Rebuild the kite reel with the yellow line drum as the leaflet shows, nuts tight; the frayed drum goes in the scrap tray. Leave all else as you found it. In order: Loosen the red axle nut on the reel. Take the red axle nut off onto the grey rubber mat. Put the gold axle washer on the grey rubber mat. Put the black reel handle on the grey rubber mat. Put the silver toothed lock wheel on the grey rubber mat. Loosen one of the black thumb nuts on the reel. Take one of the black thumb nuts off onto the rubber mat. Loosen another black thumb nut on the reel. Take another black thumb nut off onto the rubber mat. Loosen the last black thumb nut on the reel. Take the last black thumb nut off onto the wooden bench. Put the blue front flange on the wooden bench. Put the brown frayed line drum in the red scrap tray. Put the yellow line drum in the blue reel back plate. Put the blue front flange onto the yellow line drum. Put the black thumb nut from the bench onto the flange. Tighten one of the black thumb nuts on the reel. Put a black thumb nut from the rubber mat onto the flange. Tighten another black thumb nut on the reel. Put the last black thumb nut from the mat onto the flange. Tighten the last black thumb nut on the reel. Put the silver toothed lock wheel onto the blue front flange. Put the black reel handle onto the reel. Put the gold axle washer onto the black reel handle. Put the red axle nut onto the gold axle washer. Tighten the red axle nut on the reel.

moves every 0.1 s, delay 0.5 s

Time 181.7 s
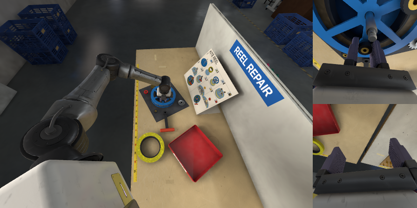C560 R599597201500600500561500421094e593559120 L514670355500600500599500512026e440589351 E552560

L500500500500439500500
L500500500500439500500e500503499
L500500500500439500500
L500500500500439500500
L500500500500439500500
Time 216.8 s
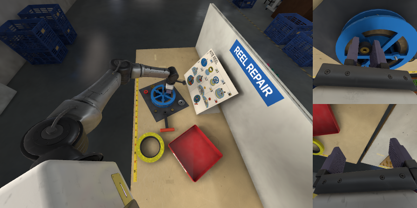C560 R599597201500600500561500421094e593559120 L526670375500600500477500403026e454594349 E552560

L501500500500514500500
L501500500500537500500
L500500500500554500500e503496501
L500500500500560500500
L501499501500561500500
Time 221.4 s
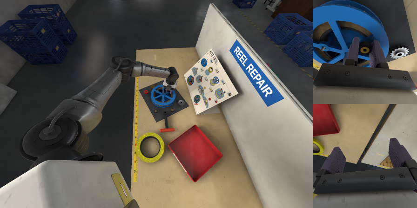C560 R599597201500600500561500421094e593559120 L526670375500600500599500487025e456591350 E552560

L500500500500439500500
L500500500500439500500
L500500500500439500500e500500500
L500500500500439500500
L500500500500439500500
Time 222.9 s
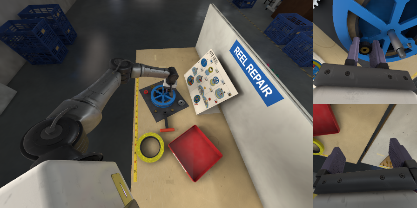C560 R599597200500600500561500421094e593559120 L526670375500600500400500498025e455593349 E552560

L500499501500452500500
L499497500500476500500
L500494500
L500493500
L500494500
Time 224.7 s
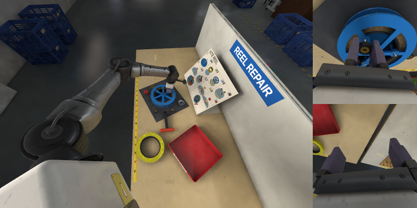C560 R599597201500600500561500421094e593559120 L526667375500600500476500403025e454593349 E552560

L517496460500529500500
L521509454500533500500
L521518451499535501500
L521520452499535500500
L521522453500535500500
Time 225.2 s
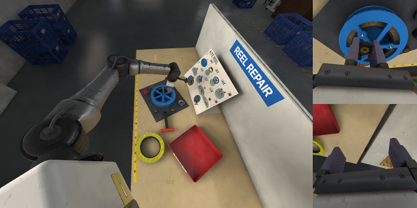C560 R603598200500600500561500421094e596561119 L531659369500600500463500407025e455589350 E552560

L520523454500534500500e526511490
L520524454500533500500e527510489
L519525457500531500500
L514526468500523500500
L508526482500514500500
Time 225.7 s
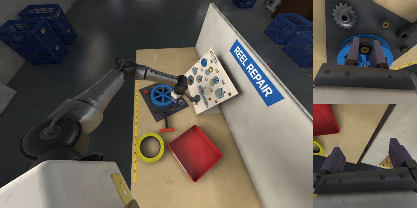C560 R599597201500600500561500421094e593559120 L539666346500600500416500446025e462593348 E552560

L503521493499506500500
L500515498
L500508500500500499500
hold
hold
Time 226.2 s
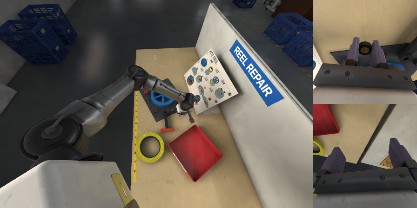C560 R599597200500600500561500421094e593559120 L547678327500600500401500489025e473598343 E552560

hold
L500500500
hold
hold
hold
L500500500500500500513
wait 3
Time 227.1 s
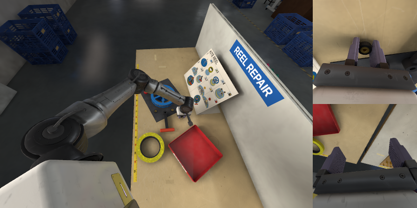C560 R599597201500600500561500421094e593559120 L548683326500600500400500492025e475602340 E552560

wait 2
L500496500
L500487500
L497478505
L491472516500501500500
L483470528500502501500
L478471537500502501500
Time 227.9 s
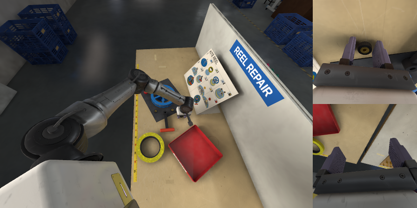C560 R599597201500600500561500421094e593559120 L548683326500600500400500492038e475602340 E552560

L475474541500503500500e470478515
L474475542500503500500
L473476543500503500500
L473477543
L473479544500502500500
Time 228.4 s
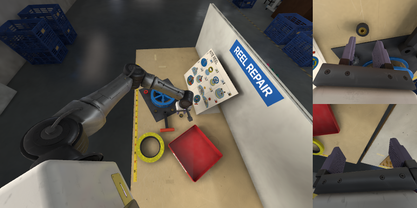C560 R599597201500600500561500421094e593559120 L543671334500600500400500494038e466594347 E552560

L473484546500503500500
L472491546500503501500e481491503
L472499546500503501500e486493502
L476508540500503500500
L484521525
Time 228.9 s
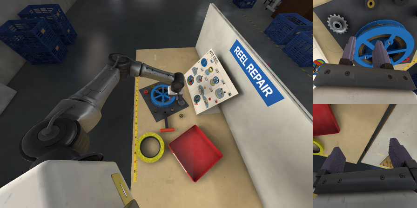C560 R599597201500600500561500421094e593559120 L529658357500600500400500498038e450585352 E552560

L492530511
L498530503
L500522500
L501511500
hold
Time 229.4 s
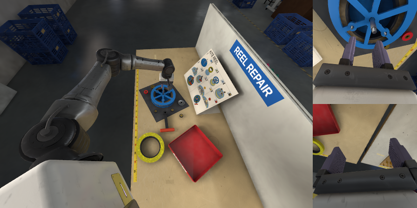C560 R599597201500600500561500421094e593559120 L516657379500600500400500504038e443584352 E552560

hold
hold
L500506500500500500496
L499512500
L500514499
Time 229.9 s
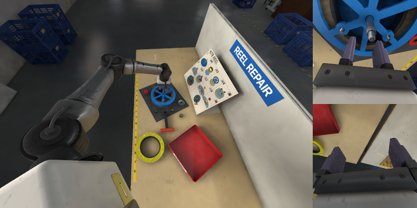C560 R599597201500600500561500421094e593559120 L515668381500600500400500504038e446589351 E552560

L500511499
L500507500
hold
hold
hold
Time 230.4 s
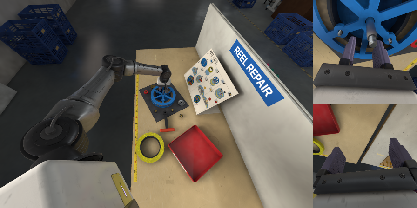C560 R599597200500600500561500421094e593559120 L515671380500600500400500504034e447591351 E552560

hold
hold
L500500500500500500466
hold
hold
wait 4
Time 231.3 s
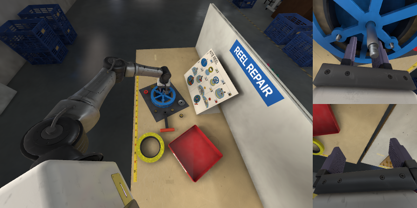C560 R599597201500600500561500421094e593559120 L515673380500600500400500504034e447592350 E552560

hold
hold
hold
L500490500
L500480500
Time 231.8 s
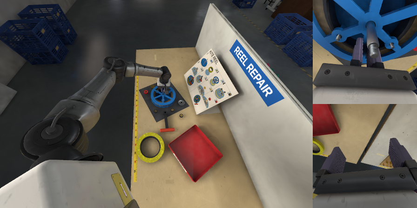C560 R599597201500600500561500421094e593559120 L515673380500600500400500504012e447592350 E552560

L500473500
L500472500
L500471500e495484504
L499472501500502500500
L494475505500511500500
L487481510500522500500
L481489515499535500500
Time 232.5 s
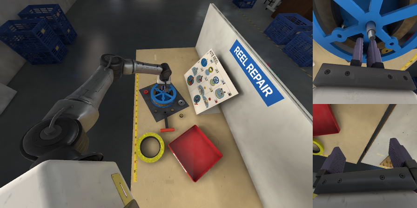C560 R599597201500600500561500421094e593559120 L515665380500600500400500504012e445589351 E552560

L477498519499544500500
L475505520500547500500
L474508520500548500500e488500499
L474510520500549500500e491499500
L474513520500549500500e492502499
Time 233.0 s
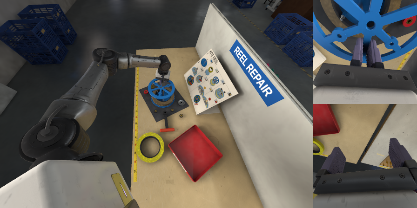C560 R599597201500600500561500421094e593559120 L510653384500600500406500534012e438582353 E552560

L474516520500549500500e494506499
L474519520501549500500e495507498
L475520520501549500500e497509498
L474520520500549501500e501509498
L474520520500549501500
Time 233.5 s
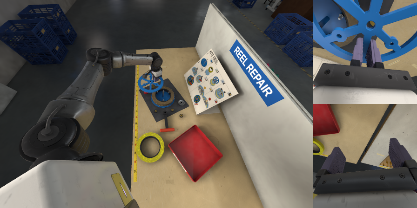C560 R599597201500600500561500421094e593559120 L498657394500600500457500590012e433582353 E552560

L475520520501549500500
L474521520501549500500
L475521519500546500500
L481523514500535500500
L489524509501523500500
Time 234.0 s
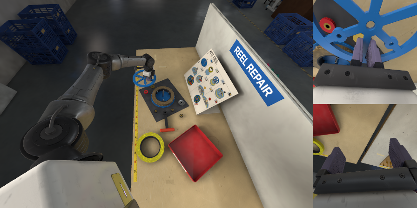C560 R599597201500600500561500421094e593559120 L484667404500600499543501590012e432586352 E552560

L496522504501511500500
L499516502
L500508501
hold
hold
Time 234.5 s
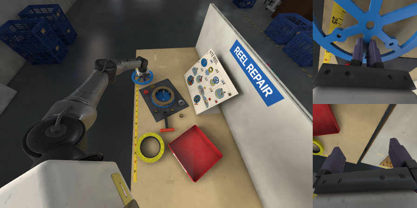C560 R599597201500600500561500421094e593559120 L473678413500600499593500536012e436595350 E552560

hold
L500500499500500500524
hold
hold
hold
hold
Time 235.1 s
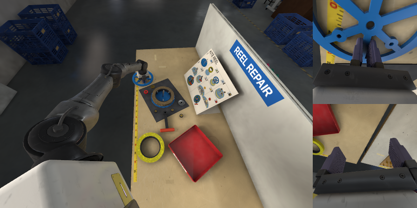C560 R599597201500600500561500421094e593559120 L472684414500600500595500531012e441600348 E552560

hold
L500498500
L501488500
L502478497e484480507
L508473484500499500500
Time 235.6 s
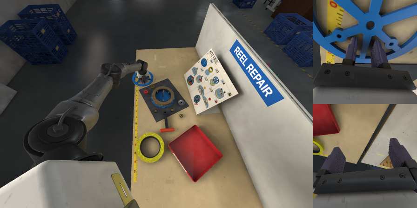C560 R599597201500600500561500421094e593559120 L472684413500600500595500531036e440600348 E552560

L515475469500497500500
L520477457500496500500
L522478453499496500500
L523479452499496500500
L524481452499495500500
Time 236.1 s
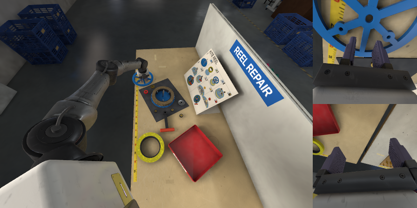C560 R599597201500600500561500421094e593559120 L473678412500600500595500531036e437596349 E552560

L524483451499495500500
L524485451499495500500e498492501
L525487451500496500500
L524490452500496500500
L519504461499496500500
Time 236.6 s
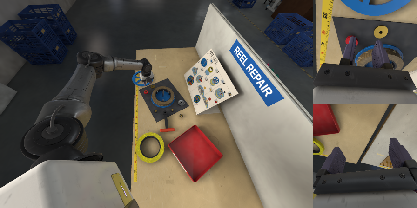C560 R599597201500600500561500421094e593559120 L485665387500600500592500539036e421584350 E552560

L513519474
L506527488
L502524496
L500515500
L500506500500500500500
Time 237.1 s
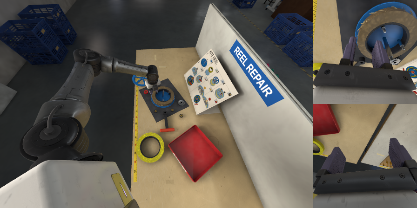C560 R599597200500600500561500421094e593559120 L496660363500600501589499546036e422582351 E552560

hold
L500500500
L500500500500500500516
hold
hold
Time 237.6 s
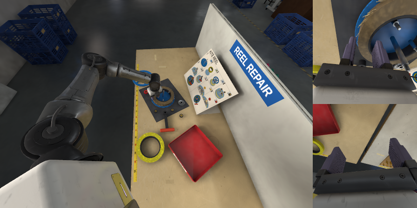C560 R599597201500600500561500421094e593559120 L498670360500600500589500546036e425587351 E552560

hold
hold
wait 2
L500508500
L500517500
L499523500
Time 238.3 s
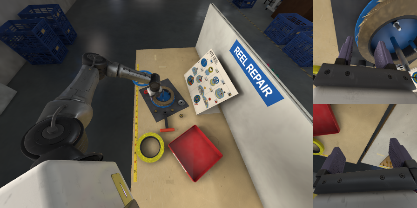C560 R599597201500600500561500421094e593559120 L498670360500600500589500547051e425587351 E552560

L499521500
L499513500
L500505500
hold
hold
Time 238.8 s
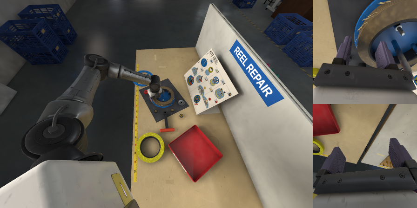C560 R599597201500600500561500421094e593559120 L498675360500600500589500547052e426588350 E552560

L500500500500500500460
L500500501500500500460
L500500501500500500460
L500500500500500500460
L500500499500500500463
hold
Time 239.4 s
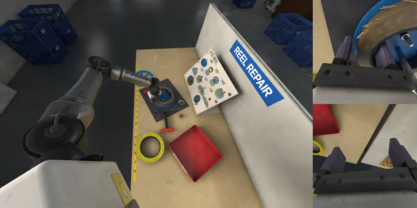C560 R599597201500600500561500421094e593559120 L497679360500600500589500547052e428591350 E552560

L500500500
hold
hold
L500490500e498492502
L500479500
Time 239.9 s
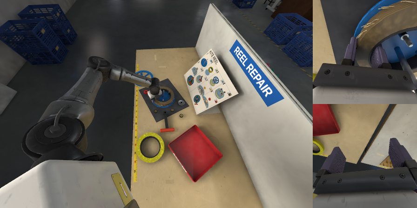C560 R599597201500600500561500421094e593559120 L497679360500600500589500547032e428591350 E552560

L500472501
L500471501
L501471500
L501471500
L500471500
L501471500
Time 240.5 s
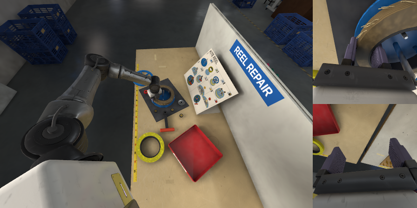C560 R599597201500600500561500421094e593559120 L497672360500600500589500546032e426587351 E552560

L504472494
L508475485
L515485470
L521497456e519502503
L524503449e526506503
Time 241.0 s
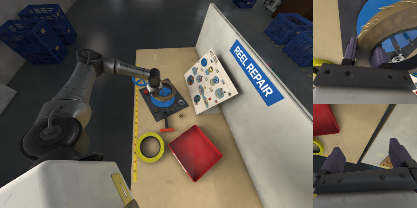C560 R599597201500600500561500421094e593559120 L497659360500600500589500546032e423583351 E552560

L525503448e528507503
L524503449
L524503449
L525504449
L525504449
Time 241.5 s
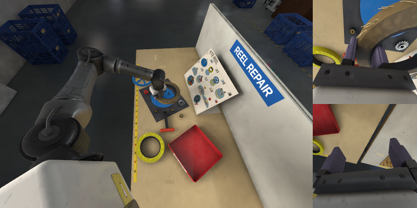C560 R599597200500600500561500421094e593559120 L504651346500600500588500547032e425581352 E552560

L524506449
L523508450e545514490
L524510450
L525511450
L524512450
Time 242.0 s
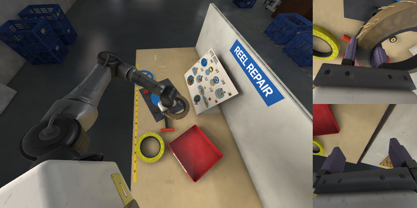C560 R599597201500600500561500421094e593559120 L517653319500600500588500547032e443586352 E552560

L523512450
L523512451
L524512451
L523512452e541515468
L522512454e538512468
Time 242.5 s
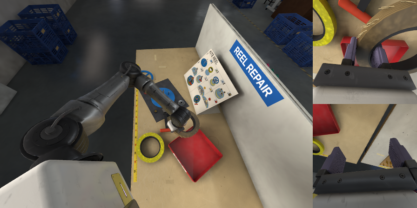C560 R599597201500600500561500421094e593559120 L531659290499600500588501547032e471598344 E552560

L517510464e528511473
L512508475
L506505488
hold
hold
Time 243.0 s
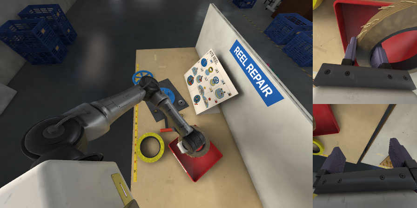C560 R599597200500600500561500421094e593559120 L542666265499600500588501547032e493606328 E552560

hold
L500509500
L500520500
L499525500
L499523500501500499500
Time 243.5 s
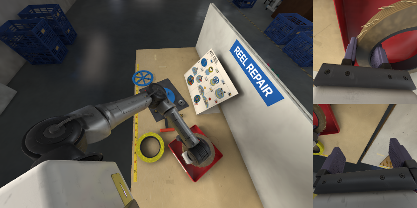C560 R599597201500600500561500421094e593559120 L546668258500600500589500547032e497609322 E552560

L500518500
L501513500
L500506500
L500502500
hold
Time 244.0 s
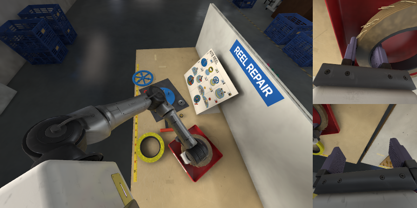C560 R599597200500600500561500421094e593559120 L545676258500600500589501546032e496612321 E552560

hold
L500500500500500500514
hold
hold
hold
hold
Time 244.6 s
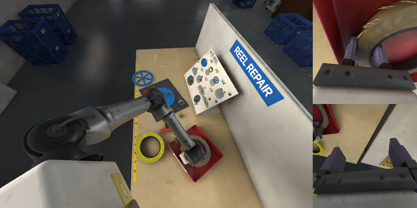C560 R599597201500600500561500421094e593559120 L546681258500600500589500547032e496615319 E552560

hold
L500498500
L500490500
L501481501
L501475501
L498474502
L485477508
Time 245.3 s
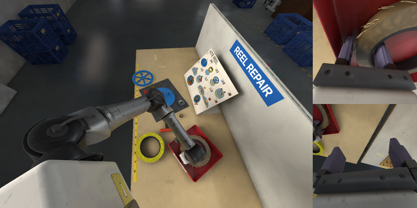C560 R599597201500600500561500421094e593559120 L545681258500600500589500547046e496615319 E552560

L470483516
L459491523e469491528
L455497526e463492529
L454501526e459494527
L454503525
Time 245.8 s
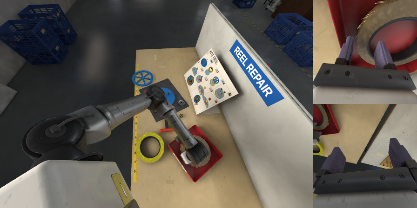C560 R600597200500600500561500421094e593559120 L545670258500600500589500547046e495610324 E552560

L455506524
L459508523
L470511517
L482513510
L492510504
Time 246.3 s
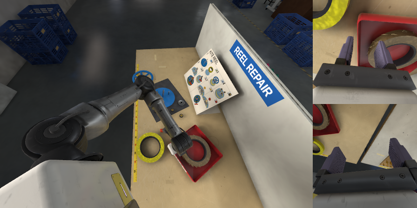C560 R599597201500600500561500421094e593559119 L523667271501600500589499547046e475607338 E552560

hold
hold
hold
hold
L500500500500500500506
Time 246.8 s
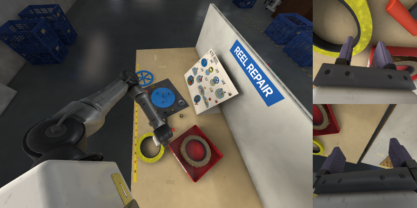C560 R599597201500600500561500421094e593559119 L508672279500600500589500546046e461606343 E552560

hold
hold
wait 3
L500501500
L500509501
L500518501
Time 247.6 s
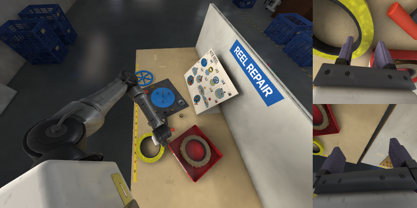C560 R599597201500600500561500421094e593559120 L507673280500600500589500546046e460606343 E552560

L500522501
L500521500
L500513500
hold
hold
hold
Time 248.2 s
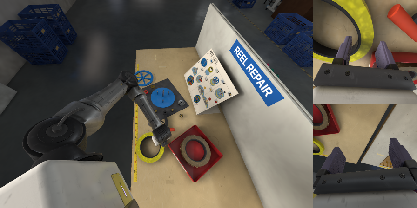C560 R599597201500600500561500421094e593559120 L507678280500600500589500547052e459609342 E552560

L500500500500500500460
L500500500500500500460
L500500500500500500460
hold
L500500500500500500460
L500500500500500500460
hold
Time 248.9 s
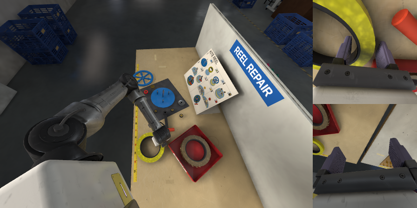C560 R599597201500600500561500421094e593559120 L507682280500600500589500546052e459611341 E552560

hold
hold
hold
hold
hold
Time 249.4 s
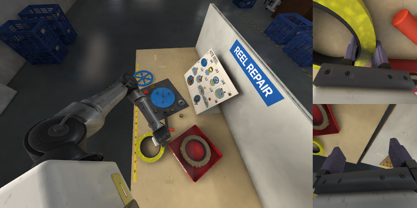C560 R599597201500600500561500421094e593559120 L507682280500600500589500546032e459611341 E552560

L500488500
L500475502
L503464512500504500500e499474512
L507461524500509501500
L511466538500514501500
L514475547500518500500
L515480551500519500500
L515481551500519501500
L515481551500519501500
